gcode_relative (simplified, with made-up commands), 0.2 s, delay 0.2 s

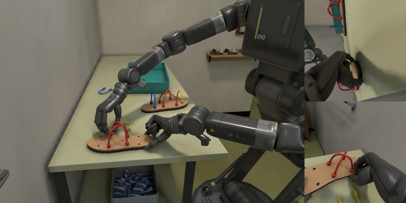R 640 -84 39, 7 27 -96, 88 43 19, 18, tips 15 31 124, 21 64 126, 4 63 125, -13 64 122, -27 65 109. L 520 -12 12, 76 -13 -64, 17 99 1, 38, tips 16 -12 125, 15 -85 126, 7 -45 62, -10 -43 56, -22 -41 51. Base. Camera 687 567 454, -28 -86 -42, -95 30 1

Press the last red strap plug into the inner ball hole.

T1 G91 G1 X-1.8 Y4.9 Z1.2 A-5.8 B-1.0 C-0.8 S8.4
T1 M100 (thumb) 0.0 1.9 0.0
T1 M100 (middle) 0.0 -2.8 0.1
T1 M100 (ring) 0.0 -3.7 0.1
T1 M100 (little) 0.0 -2.9 0.0
T2 G91 G1 X0.0 Y0.0 Z0.0 A0.0 B0.0 C0.0 S22.6
T2 M100 (thumb) -1.7 0.5 -0.8
